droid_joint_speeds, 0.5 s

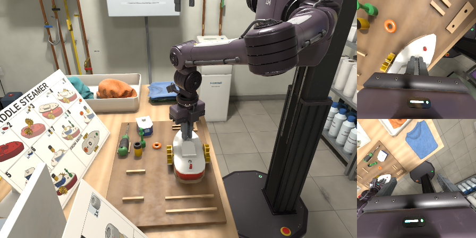R joints 163 29 -129 111 -74 58 -170, 396 -151 437, 0 0 -100, -53 -85 0, 110. L joints 91 50 -109 111 -73 -6 89, 418 212 82, 0 0 -100, -88 -48 0, 10. Torso joints 755. Base. Camera 498 949 615, -6 -84 -53, -100 7 0

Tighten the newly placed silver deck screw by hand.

[0.00, 0.01, 0.00, 0.01, 0.01, -0.01, 0.01, 0.00, 0.11, -0.02, -0.16, 0.02, 0.10, 0.04, -1.93, 1.00, 0.003, 0.000, 0.000, 0.000]
